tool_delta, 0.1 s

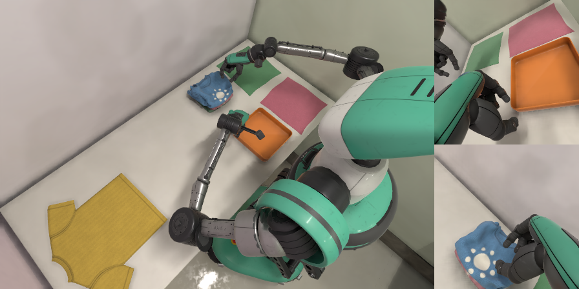R 127 837 768, -21 96 -17, -93 -14 33, 13, tips 15 27 124, 15 67 125, 6 43 74, -10 40 66, -22 39 59. L 175 866 522, 8 100 2, -40 4 -92, 17, tips 15 -24 124, 15 -69 125, 6 -43 74, -10 -41 66, -21 -39 59. Base. Camera 992, 9 88 46, 100 -10 0

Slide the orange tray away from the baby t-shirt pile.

R500500500500500500501t500500500i500499500m500500500r500500500l500500500 L533496515497498514500t500500500i500500500m500500500r500500500l500499500 B500500500
